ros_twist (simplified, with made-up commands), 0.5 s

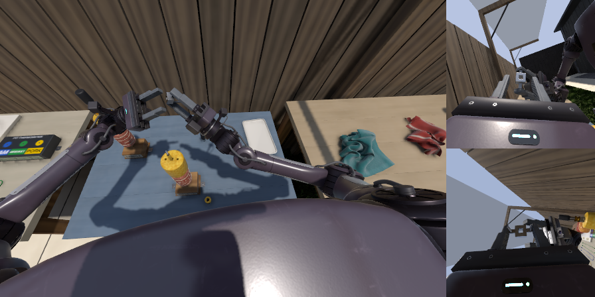R 487 65 442, 51 68 54, 34 42 -84, 49. L 488 107 439, -14 -89 44, -92 -4 -39, 47. Base. Camera 122 -11 740, 50 -10 -86, -19 -98 0

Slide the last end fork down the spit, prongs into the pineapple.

right_twist: {linear: {x: 0.000, y: -0.001, z: 0.000}, angular: {x: 0.00, y: 0.00, z: 0.00}}
right_gripper: {position: 0.039}
left_twist: {linear: {x: -0.007, y: -0.043, z: 0.020}, angular: {x: 0.00, y: 0.00, z: 0.00}}
left_gripper: {position: 0.042}
cmd_vel: {linear: {x: 0.000, y: 0.000}, angular: {z: 0.000}}
